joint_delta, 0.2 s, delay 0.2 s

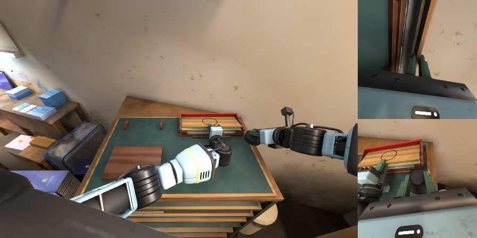R joints 116 44 -125 103 35 -29 -104, 607 -194 993, 71 31 -64, 40 -92 0, 33. L joints 60 -10 -61 50 -42 -66 0, 669 -3 917, 93 27 -24, 23 7 97, 9. Torso joints 491. Base. Head 15 41. Camera 131 21 1422, 73 19 -66, 26 -97 0

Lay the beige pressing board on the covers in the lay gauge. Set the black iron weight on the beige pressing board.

R500503502504496498502467 L498502500504501499498516
